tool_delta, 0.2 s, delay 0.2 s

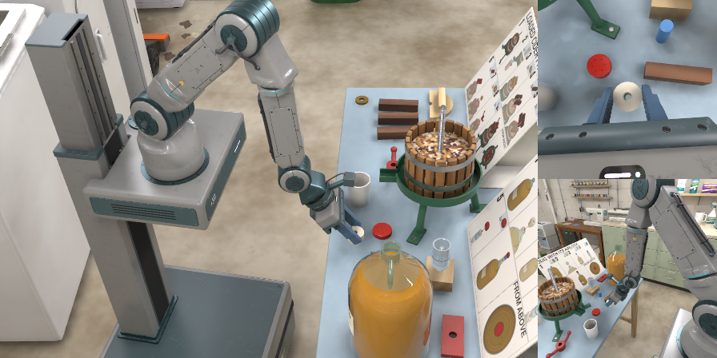R 79 1233 1182, 56 83 -3, -5 0 -100, 40. Camera 1296, -6 66 74, 100 9 0

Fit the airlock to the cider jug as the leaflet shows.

R555527422490499514460
